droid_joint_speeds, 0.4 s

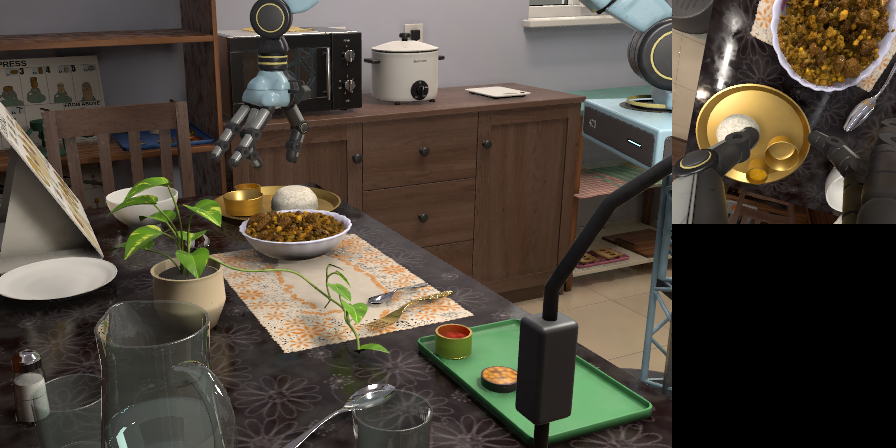R joints 14 45 9 84 -7 51 -43, 826 -100 152, 2 2 -100, 77 64 3, 66, tips 0 -46 176, 30 122 159, 0 43 178, -30 124 157. Torso joints 476. Base. Camera 782 1501 500, -5 -95 -30, -100 6 -1

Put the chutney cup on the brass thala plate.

[-0.29, -0.20, 0.06, 0.40, -0.04, -0.20, 0.19, 0.57, 0.000, 0.000, 0.000, 0.000, 0.000, 0.000, 0.000, 0.000, 0.000, 0.000, 0.000, 0.000, 0.000, 0.000, 0.000, 0.000]
